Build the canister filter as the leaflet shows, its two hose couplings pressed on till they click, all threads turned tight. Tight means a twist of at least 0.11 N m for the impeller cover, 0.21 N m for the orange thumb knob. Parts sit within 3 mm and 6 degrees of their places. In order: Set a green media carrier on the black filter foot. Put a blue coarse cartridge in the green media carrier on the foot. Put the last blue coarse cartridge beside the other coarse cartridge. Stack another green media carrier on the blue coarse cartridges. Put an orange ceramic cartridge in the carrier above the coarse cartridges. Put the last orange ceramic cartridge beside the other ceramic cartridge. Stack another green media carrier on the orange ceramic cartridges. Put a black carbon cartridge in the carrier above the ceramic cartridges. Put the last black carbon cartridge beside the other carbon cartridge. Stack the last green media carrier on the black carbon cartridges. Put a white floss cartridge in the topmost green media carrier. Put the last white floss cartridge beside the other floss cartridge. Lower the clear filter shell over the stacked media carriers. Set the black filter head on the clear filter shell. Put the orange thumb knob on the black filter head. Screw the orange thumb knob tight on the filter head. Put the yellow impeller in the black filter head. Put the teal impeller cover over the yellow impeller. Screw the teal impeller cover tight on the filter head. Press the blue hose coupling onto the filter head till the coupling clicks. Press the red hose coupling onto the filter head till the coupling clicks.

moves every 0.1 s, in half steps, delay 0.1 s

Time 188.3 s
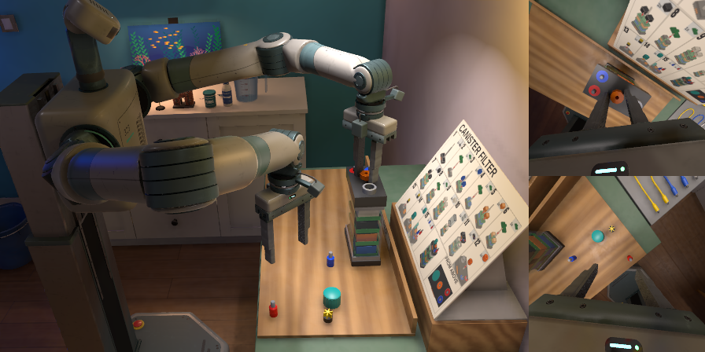C531 R503683470500600500421500438088e463586400 L556667518500600500570500428037e503604585

L496498502500366500500e497490490
L496498502500366500500
L498498502500368500500
L498498502500368500500e497492490
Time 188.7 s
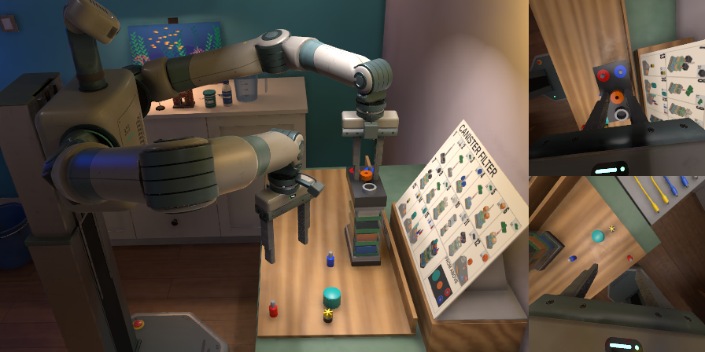C531 R503683470500600500421500438088e463586400 L556667518500600500600500501037e502602585

L498498502500368500500
L496496502500368500500
L496498502500368500500e496490492
L496498504500368500500
